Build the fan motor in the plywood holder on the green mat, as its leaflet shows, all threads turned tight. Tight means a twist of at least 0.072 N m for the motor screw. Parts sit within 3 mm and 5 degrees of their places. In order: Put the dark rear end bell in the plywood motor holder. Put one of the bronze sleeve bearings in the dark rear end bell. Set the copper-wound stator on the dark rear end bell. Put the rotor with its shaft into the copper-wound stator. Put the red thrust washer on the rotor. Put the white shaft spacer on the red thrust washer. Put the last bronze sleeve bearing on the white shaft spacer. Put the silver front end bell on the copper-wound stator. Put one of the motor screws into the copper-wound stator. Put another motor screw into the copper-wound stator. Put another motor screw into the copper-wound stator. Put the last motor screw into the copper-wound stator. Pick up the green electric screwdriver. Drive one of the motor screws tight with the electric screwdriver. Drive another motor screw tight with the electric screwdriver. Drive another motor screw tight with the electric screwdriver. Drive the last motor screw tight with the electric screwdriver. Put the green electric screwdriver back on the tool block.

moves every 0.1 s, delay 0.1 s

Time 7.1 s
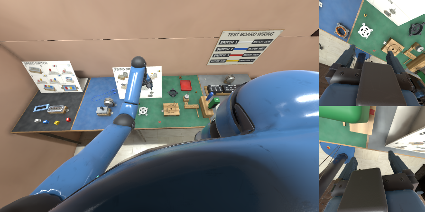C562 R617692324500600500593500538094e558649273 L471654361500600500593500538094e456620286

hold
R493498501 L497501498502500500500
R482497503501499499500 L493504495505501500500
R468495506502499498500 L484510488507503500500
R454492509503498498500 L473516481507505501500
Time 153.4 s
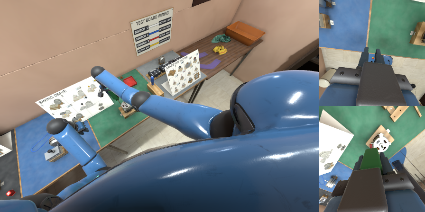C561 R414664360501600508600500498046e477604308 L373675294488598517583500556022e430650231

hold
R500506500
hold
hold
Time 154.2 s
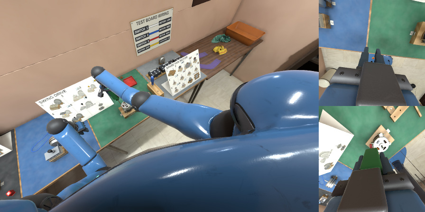C561 R414665360500600508600500498046e478604308 L373675294488598517583500556022e430650231

hold
hold
hold
hold
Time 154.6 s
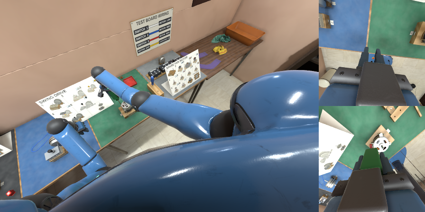C561 R414665360500600508600500498046e477604308 L373675294488598517583500556022e430650231

hold
hold
hold
hold
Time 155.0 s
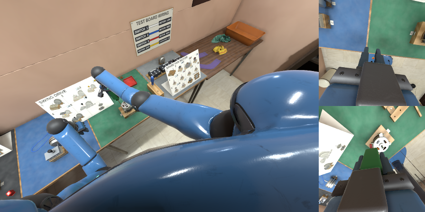C561 R414665360501600508600500498046e477604308 L373675294488598517583500556022e430650231

R500507500
hold
hold
hold
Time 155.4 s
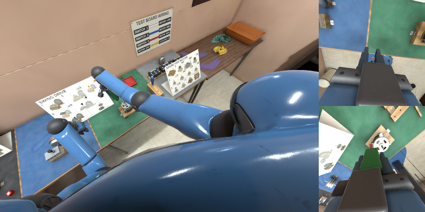C561 R414665360501600508600500498046e477604308 L373675294488598517583500556022e430650231

hold
hold
hold
hold
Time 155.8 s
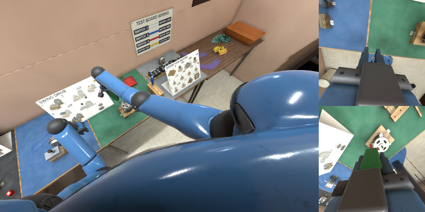C561 R414665360501600508600499499046e477604308 L373675294488598517583500556022e430650231

hold
hold
hold
hold
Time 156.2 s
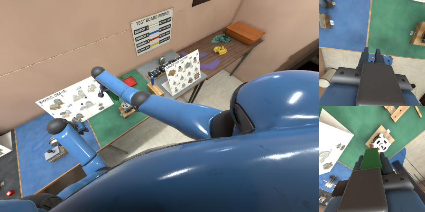C561 R414665360501600508600499500046e477604308 L373675294488598517583500556022e430650231

hold
hold
R501504499500499501500
R501503500500496501500
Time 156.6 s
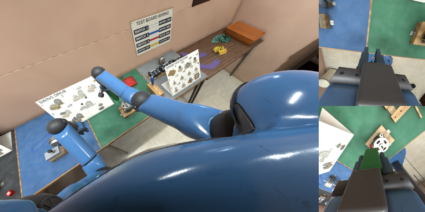C561 R414665360501600508600499500046e477604308 L373675294488598517583500556022e430650231

R500499500
R500495500500498500500
R500487499
R500480499
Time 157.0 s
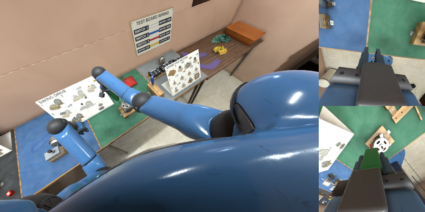C562 R414665360500600508600500504046e478605307 L373675294488598517583500556022e430650230

R502480500
R505483503
R513490510
R520496515
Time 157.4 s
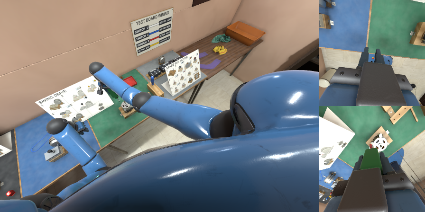C562 R415657361500600508600500505046e479606308 L373675294488598517583500556022e431650231

R525499519
R525500519
R519503513
R510506506
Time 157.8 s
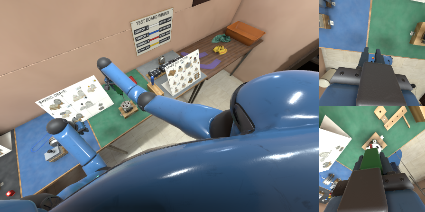C562 R425657368499600508600500505046e484609310 L373675294488598517583500556022e431650230

R504509502
R500509500
R500505499
hold
